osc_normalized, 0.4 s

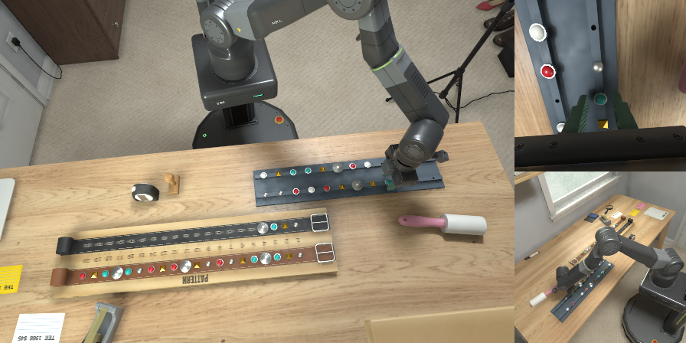R 561 372 38, 0 0 -100, 99 -12 0, 33. Base. Camera 870 -47 928, -43 5 -90, 21 98 -5

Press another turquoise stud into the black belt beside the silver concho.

[0.000, -0.001, -0.022, 0.003, -0.002, 0.000, 0.39, 0.000, 0.000, 0.000]
